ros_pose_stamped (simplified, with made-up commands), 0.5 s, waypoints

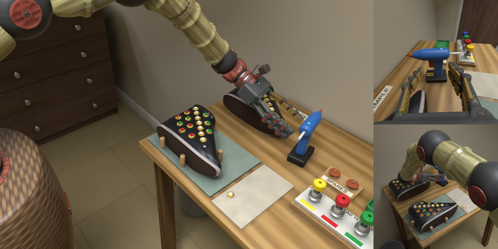R 850 -85 106, 35 -82 -46, -92 -39 0, 72. Camera 226 -577 694, 38 68 -63, 88 -48 0
pose: {position: {x: 0.8503, y: -0.0849, z: 0.1065}, orientation: {x: 0.712, y: -0.471, z: 0.436, w: 0.286}}
gripper: {position: 0.0721}

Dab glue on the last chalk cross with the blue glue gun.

pose: {position: {x: 0.8650, y: -0.1302, z: 0.0827}, orientation: {x: 0.713, y: -0.472, z: 0.433, w: 0.285}}
gripper: {position: 0.0431}
